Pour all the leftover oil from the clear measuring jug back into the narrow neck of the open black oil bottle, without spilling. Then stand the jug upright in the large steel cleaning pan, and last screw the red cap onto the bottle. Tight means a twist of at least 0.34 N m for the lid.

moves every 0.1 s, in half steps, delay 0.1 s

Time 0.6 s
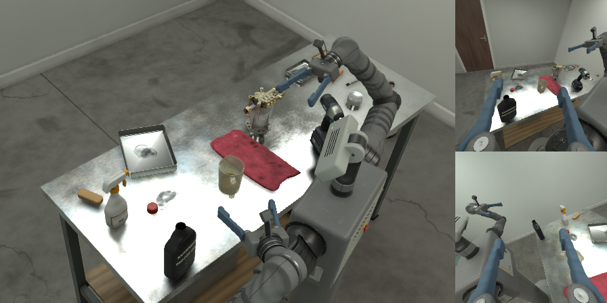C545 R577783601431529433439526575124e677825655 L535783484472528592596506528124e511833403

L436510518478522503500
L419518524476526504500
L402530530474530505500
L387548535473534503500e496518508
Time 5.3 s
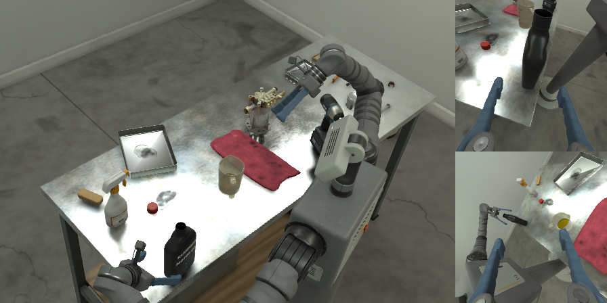C545 R566804601436565459501553585124e660818662 L480872494545564562581500441124e515849404

R490514508502524489500e488474502
R493510509503520490500e492478501
R494508508502516493500e494482500
R496504506502512495500e496486499
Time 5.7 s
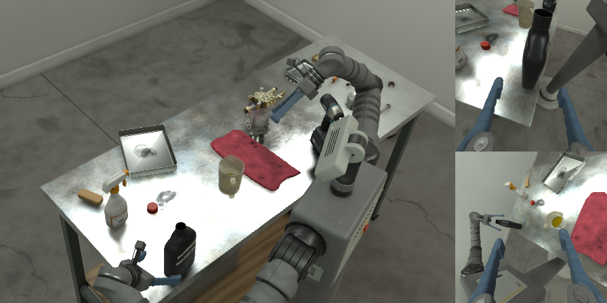C545 R565807603436570469516552584124e658813662 L480872494545564562581500441124e515849404

hold
hold
hold
hold
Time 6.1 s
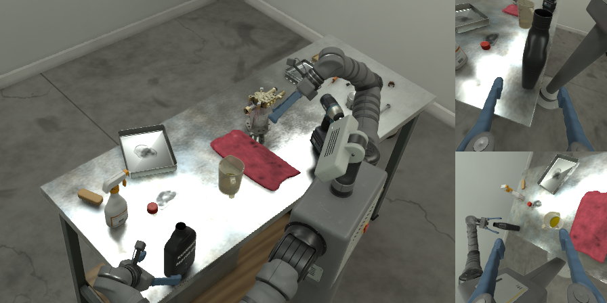C545 R564807603436572473522550584124e657812662 L480872494545564562581500441124e515849404

hold
R499502498499500498500
R494506496499500496500
R489512491497502492500
R481522488496504489500
R472530480494506483500
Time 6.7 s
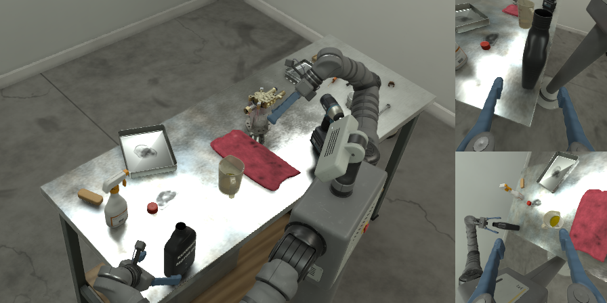C545 R563808603438573473523551583124e656811662 L480872494545564562581500441124e515849404

R465542472492508477500e429484510
R459550466495512472500e413478507
R456560458495514468500e399472503
R454568452500518464500e383468498
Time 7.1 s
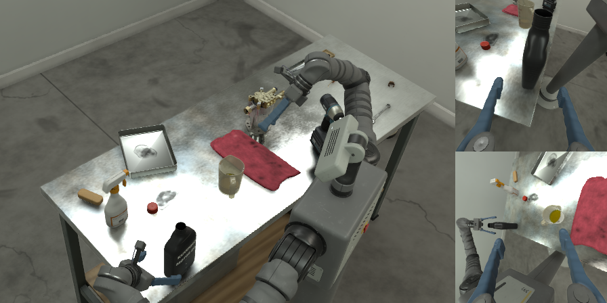C545 R558814599444578472531550580124e645809664 L480872494545564562581500441124e515849404

R453578449503522461500e371462489
R453586444510526461500e362456480
R457592443516530461500e355452467
R462596445523532462500e351448454
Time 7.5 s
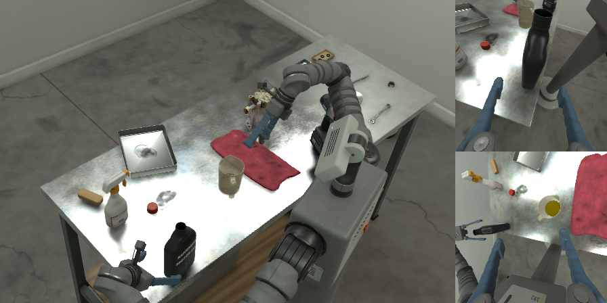C545 R550827590461590480552539576124e626804663 L480872494545564562581500441124e515849404

R468598450530536464500e350444440
R474600456536538471500e354440426
R479598465543540477500e358440414
R483594476550542485500e367440402
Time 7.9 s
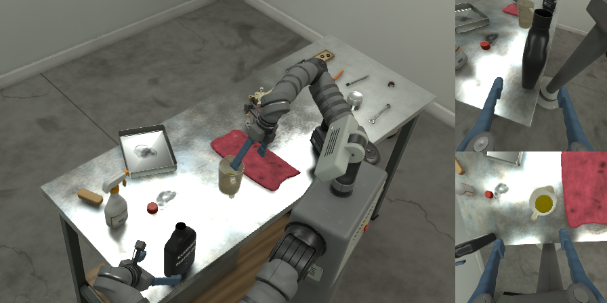C545 R545843582478598501572515568124e602795655 L480872494545564562581500441124e515849404

R485586488554542492500e375442391
R487578500557540499500e386446385
R488568508558538508500e400450382
R489556517556534515500e413456382
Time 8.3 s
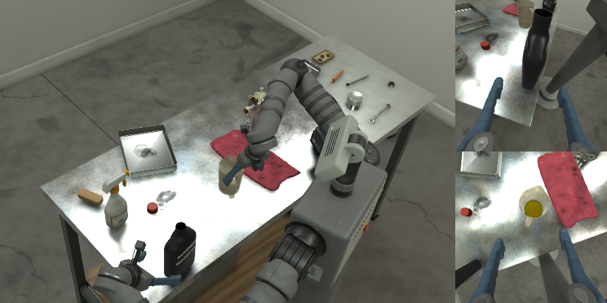C545 R543857580487593534586493551124e582786638 L480872494545564562581500441124e515849404

R489544523554530522500e426462384
R488532527551524525500e438468388
R486522528547520526500e447474396
R486514528543516525500e457480405
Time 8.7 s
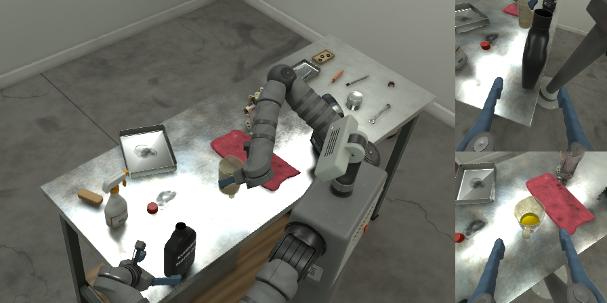C545 R541863583487580559593490535124e569780620 L480872494545564562581500441124e515849404

R487508524536512524500e467484418
R490504520529508522500e475488433
R491502516521506518500e482490449
R496500512515504512500
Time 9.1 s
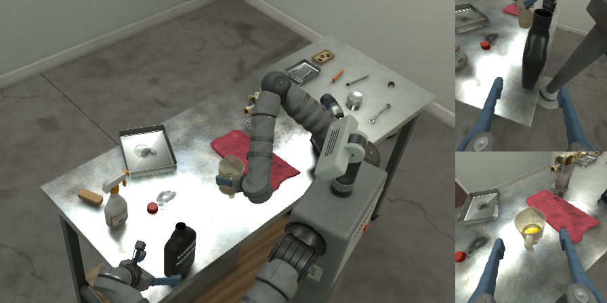C545 R539865588482562576597497525124e563777606 L480872494545564562581500441124e515849404

R496500506
hold
hold
R500500500
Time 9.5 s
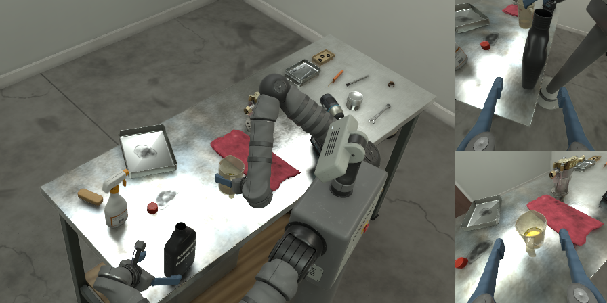C545 R538865589481557579597500524124e561776602 L480872494545564562581500441124e515849404

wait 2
R499516511 L506510511
R495532523 L514524523
R492552539 L524540538
R488564551 L532552548
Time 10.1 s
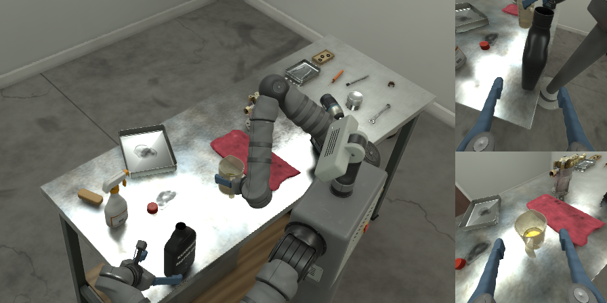C545 R538868591480557579597500524124e561777602 L481874496545564562581500441124e515850405

R487570561 L538558555
R485568567 L539558557
R486558564 L534552550e510550522
R487546555500500500486 L529542541500500500460e509542520
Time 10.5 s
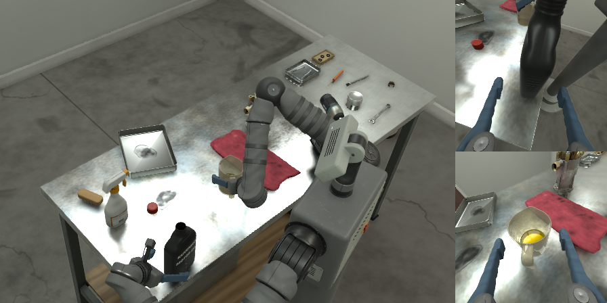C545 R536879600481557580597500524124e559784608 L486883504545564562581500441124e516858407

R490534544 L523532530500500500460
R493524534 L517524524500500500460
R495516521 L512516515
R498508511 L505510509500500500461
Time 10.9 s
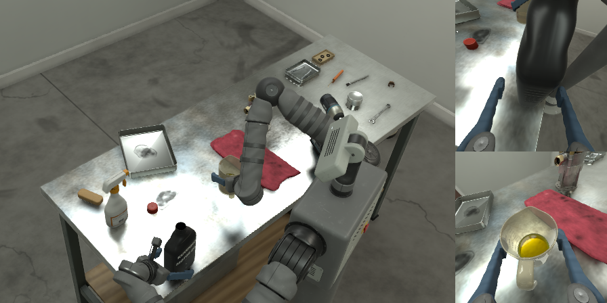C545 R534884607481557580597500524110e560788613 L490888509545564562581500441106e517863410

hold
R500500500500500500475 L500500500500500500466
R500500500
hold
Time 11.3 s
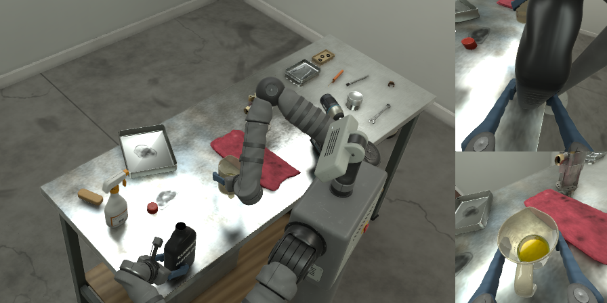C545 R534885608481557580597500524096e560789614 L490889510545564562581500441056e518864410

hold
hold
hold
hold
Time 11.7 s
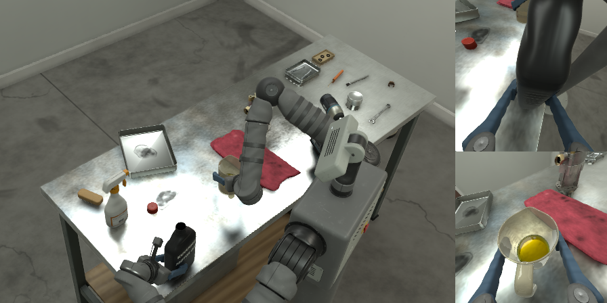C545 R534885608481557580597500524095e560789614 L490889510545564562581500441054e518864410

hold
hold
hold
R500484500 L502498512
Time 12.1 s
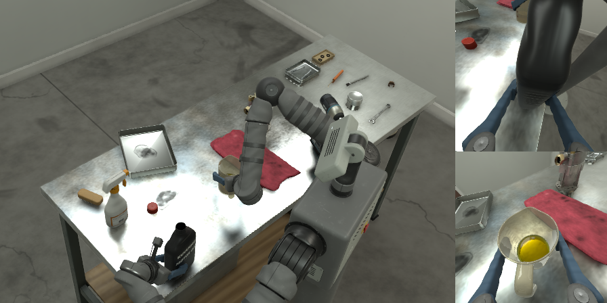C545 R534885608481557580597500524095e560789614 L490889510545564562581500441054e518864410

R499466498 L504498524
R499440492501498502500 L507498538
R497422480501496502500 L509498545
R493408456500490500500 L508498548
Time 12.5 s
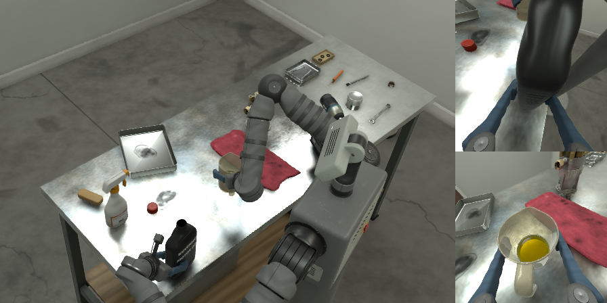C545 R534879607480557580597500524095e562786614 L491889513545564562581499441054e516865412

R491406431500484500500 L509498550
R489414407500476500500 L509498550
R487428390500472500500 L509498552e487528541
R488442379496472499500 L509498552
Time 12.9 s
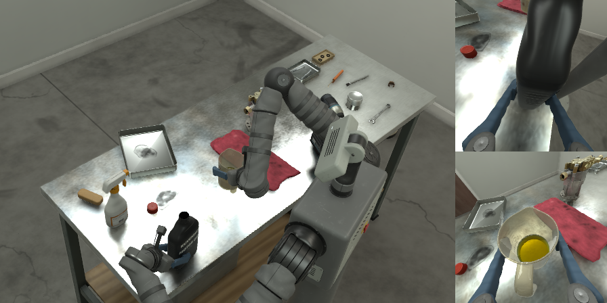C545 R532865596473558577594500533095e565775610 L493889521545565562581499441054e514868417

R485452372490472497500 L509498552
R485458370481470494500 L507498551
R485460365471470491500 L508498548
R486460367466470488500 L506498542
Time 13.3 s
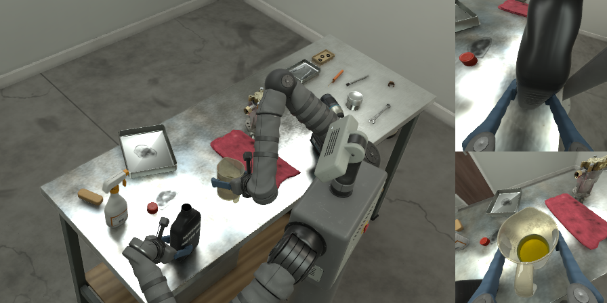C545 R530858576463562569588501547095e565770600 L494889529545565561581499441054e511872424

R485460365463470485500 L505498534
R485460365464470483500 L503498522
R485460365464470483500
R487460365464470481500
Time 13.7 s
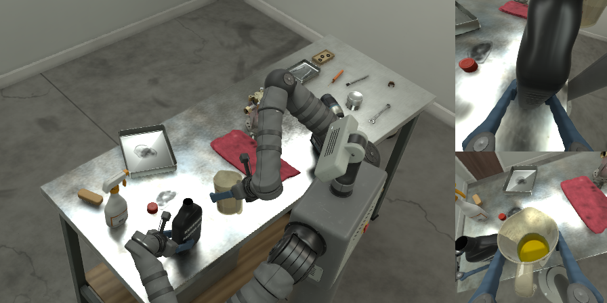C545 R528852555459577549580504560095e565770600 L495889534545565562581499441054e509874429

R487460363466470480500e476534491
R487460363465470478500e471536483
R483460366467470478500
R474460376469474477500
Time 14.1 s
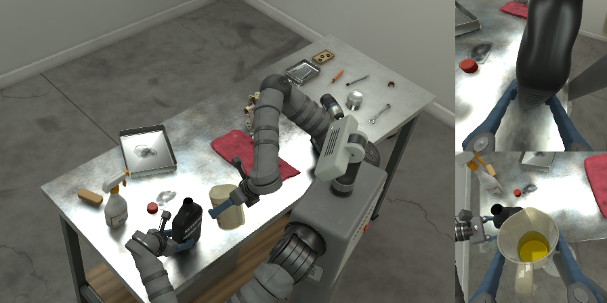C545 R526846534462588528570507571095e561774598 L495889535545564562581500441054e509874429

R463464392471480478500
R449476433476486481500
R444488473480492486500
R448498508
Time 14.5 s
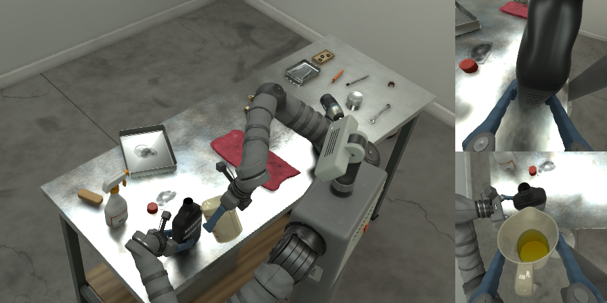C545 R520841518471595511563510577095e557778593 L495889535545564562581500441054e509874429

R457502521492500496500
R473502520
hold
hold
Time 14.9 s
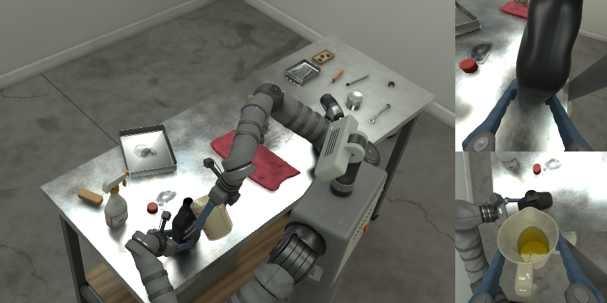C545 R514841521474596507562511577095e556782596 L495889535545564562581500441054e509874429

hold
hold
hold
hold
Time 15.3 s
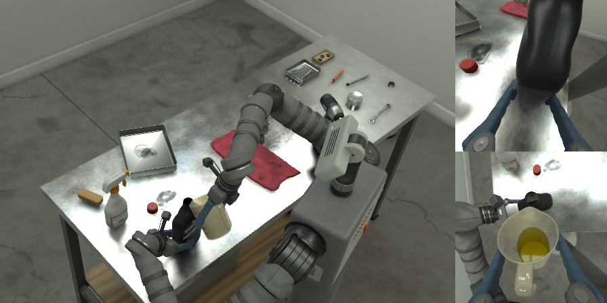C545 R514841521474596507562511577095e556782596 L495889535545564562581500441054e509874429

R498498501496500495500
R497496503493500492500
R492498507489502487500
R491502510487502486500
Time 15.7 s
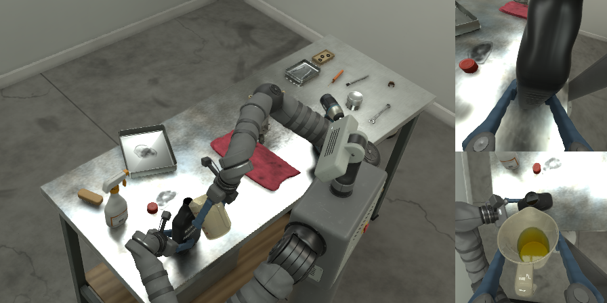C545 R513841521476597505563511577095e556782597 L495889535545564562581500441054e509874429

R487508513487502486500
R487510513485502486500
R491506510485502486500
R494498506485500486500
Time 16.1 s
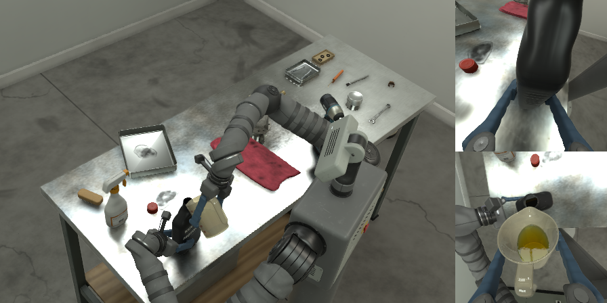C545 R511842523484599498565512575095e555786600 L495889535545564562581500441054e509874429

R497494503487500487500
R498492501490500491500
R500494500494500494500
R500496500496500495500
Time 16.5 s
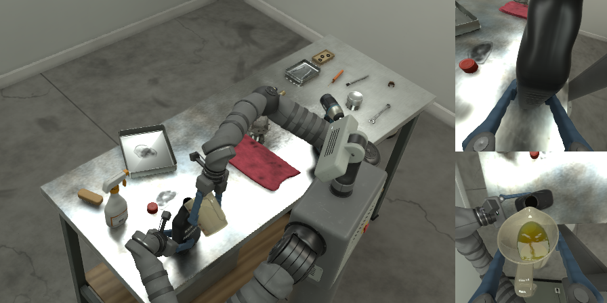C545 R511842524490599491566513574095e555790603 L495889535545564562581500441054e509874429

R501496502497500497500
R500496500497500497500
R500496500497500497500
R500496500497500497500
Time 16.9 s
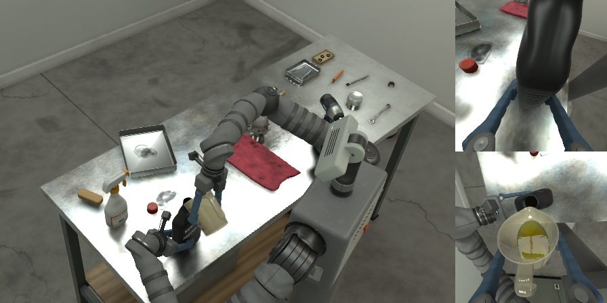C545 R511841524492599489566513574095e555790603 L495889535545564562581500441054e509874429

R500496500497500497500
hold
R502494499497500497500
R502494499497500497500
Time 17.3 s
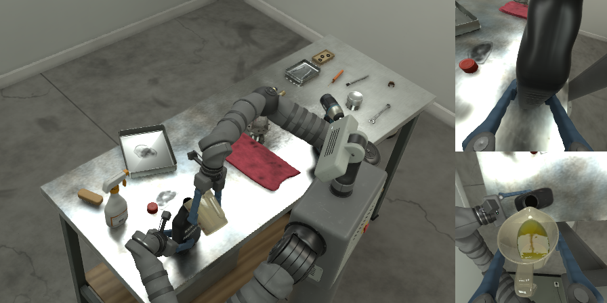C545 R511841524494599488566513574095e555791604 L495889535545564562581500441054e509874429

R501494502497500497500
R501496502497500497500
R500496500497500497500
R500496500497500497500
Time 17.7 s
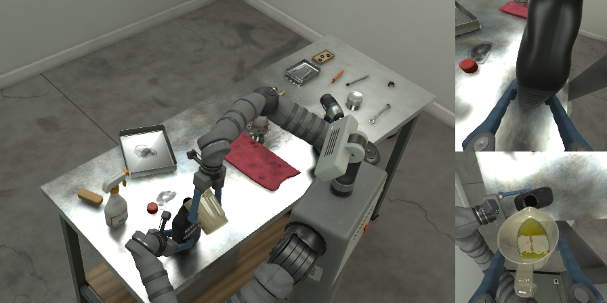C545 R511840524495599486566513574095e555791604 L495889535545564562581500441054e509874429

R500496500497500497500
R500496500
R500496500497500497500
R500496500497500497500
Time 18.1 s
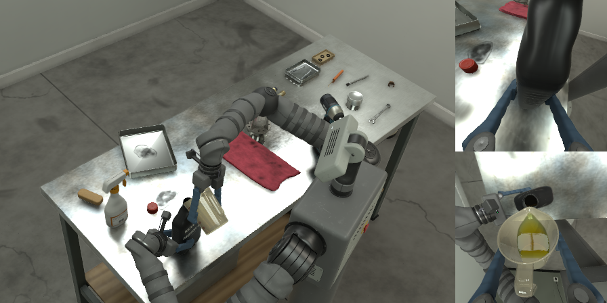C545 R511840524497599485566513574095e555792604 L495889535545564562581500441054e509874429

R500496500497500497500
R500494500497500497500
R500494500497500497500
R501494502497500497500
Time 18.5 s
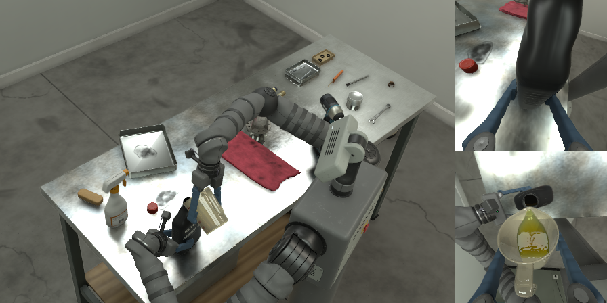C545 R511840524498599483566513573095e554792604 L495889535545564562581500441054e509874429

R501496502497500497500
R501496502497500497500
R500496500497500497500
R500496500497500497500
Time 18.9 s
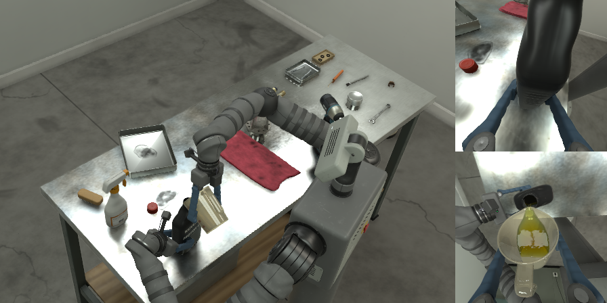C545 R511839524500598482567514573095e554793605 L495889535545564562581500441054e509874429

R500496500497500497500
R500496500497500497500
R500494500495500498500
R500494500495500498500
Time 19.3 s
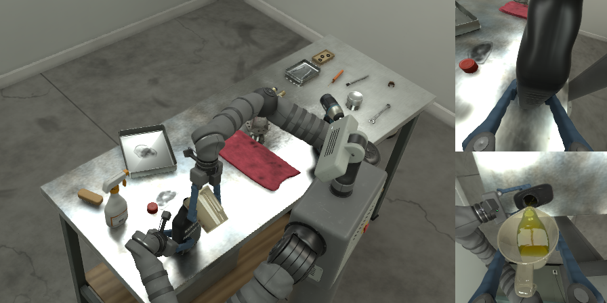C545 R510839524501598480567514573095e554793605 L495889535545564562581500441054e509874429

R500494500496500495500
R500496500496500495500
R500496500
R500496500497500497500
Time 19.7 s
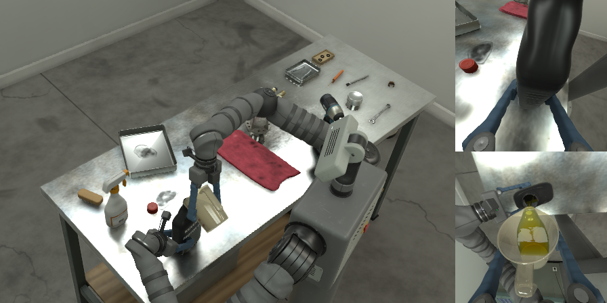C545 R510838524504597478567514573095e554794605 L495889535545564562581500441054e509874429

R501494502495500498500
R501494502494500496500
hold
R498496501496500495500
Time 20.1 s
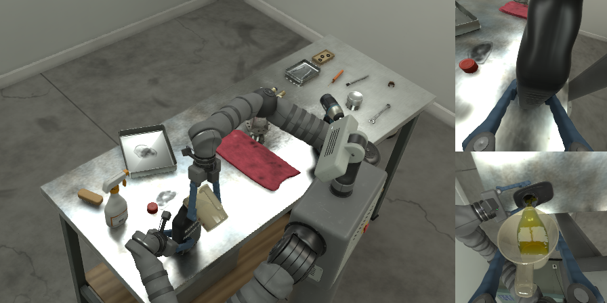C545 R510838524505597475568515572095e554795606 L495889535545564562581500441054e509874429

hold
hold
hold
hold
